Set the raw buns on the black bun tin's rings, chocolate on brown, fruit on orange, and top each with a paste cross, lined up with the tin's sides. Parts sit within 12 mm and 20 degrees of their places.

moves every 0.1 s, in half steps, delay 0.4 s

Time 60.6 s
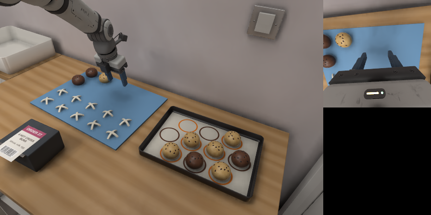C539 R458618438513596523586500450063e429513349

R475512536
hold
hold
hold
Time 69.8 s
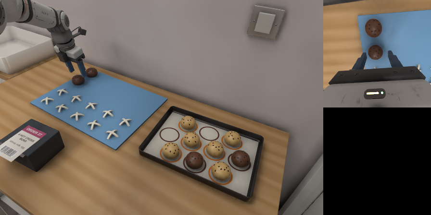C539 R413621456509598515586500449064e407531361

hold
R493532503
R488560504500500500497
R489562502
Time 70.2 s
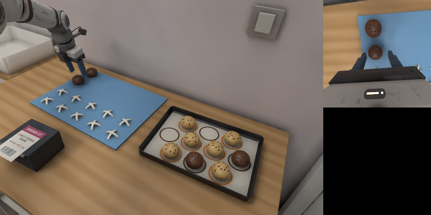C539 R414621456509598515586500449064e407531360

R494536501
R498514499500500500497
hold
R500500500500500500497
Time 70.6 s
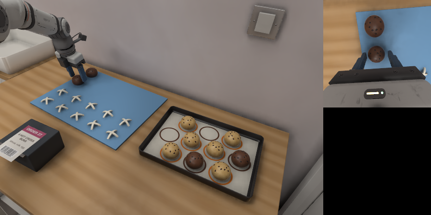C539 R412629457509598515586500449061e407535362

hold
R500498500500500500497
hold
hold
